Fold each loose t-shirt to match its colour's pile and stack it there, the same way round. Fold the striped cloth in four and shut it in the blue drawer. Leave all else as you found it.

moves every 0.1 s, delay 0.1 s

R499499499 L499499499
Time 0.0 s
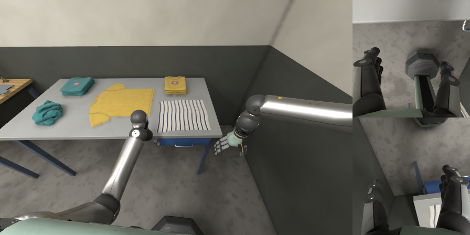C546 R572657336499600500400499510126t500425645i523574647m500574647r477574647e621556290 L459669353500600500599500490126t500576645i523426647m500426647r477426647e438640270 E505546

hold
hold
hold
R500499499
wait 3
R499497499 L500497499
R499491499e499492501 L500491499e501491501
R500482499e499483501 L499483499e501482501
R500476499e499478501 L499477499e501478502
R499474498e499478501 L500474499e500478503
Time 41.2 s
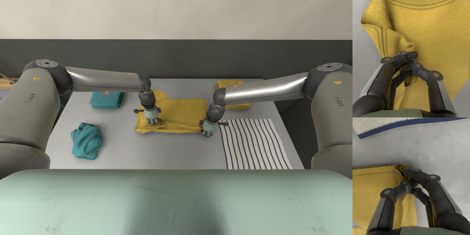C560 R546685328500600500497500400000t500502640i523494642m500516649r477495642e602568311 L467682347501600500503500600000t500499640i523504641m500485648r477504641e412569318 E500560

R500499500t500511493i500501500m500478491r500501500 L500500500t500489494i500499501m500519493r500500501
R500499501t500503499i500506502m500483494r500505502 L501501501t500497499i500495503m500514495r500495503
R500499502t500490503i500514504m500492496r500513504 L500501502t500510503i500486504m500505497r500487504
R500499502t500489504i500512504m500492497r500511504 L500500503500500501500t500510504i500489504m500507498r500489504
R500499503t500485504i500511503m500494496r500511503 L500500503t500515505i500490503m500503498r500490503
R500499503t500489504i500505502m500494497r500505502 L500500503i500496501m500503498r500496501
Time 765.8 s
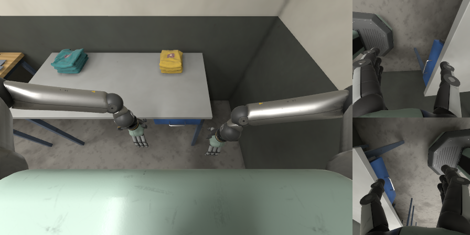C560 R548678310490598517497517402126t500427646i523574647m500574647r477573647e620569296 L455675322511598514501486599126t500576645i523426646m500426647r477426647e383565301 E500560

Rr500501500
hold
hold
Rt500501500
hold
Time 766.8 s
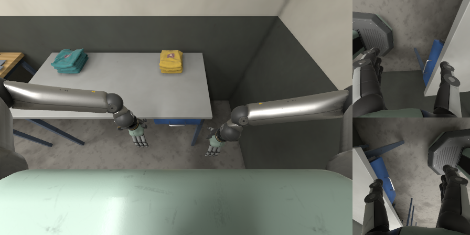C560 R548677310490598517497517402126t500425645i523574647m500574647r477574647e620569296 L455675322511598514501486599126t500576645i523426646m500426647r477426647e383565301 E500560

done
